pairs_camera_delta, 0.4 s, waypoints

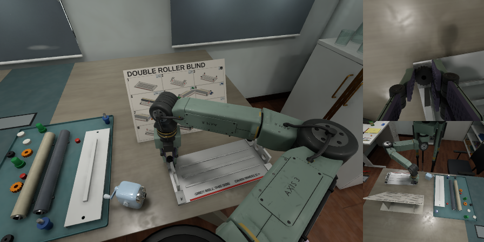R -45 137 655, 0 71 71, 99 -8 8, 23. Base. Head 2 45. Camera 1346, 0 -71 -70

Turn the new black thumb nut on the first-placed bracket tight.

position x=+1 y=+1 z=+1 rotation rx=-0.2 ry=-29.4 rz=-29.1 grip=+14 | base forward=+0 left=+0 turn_left=+0.0 | head pan=+0.1 tilt=+0.1
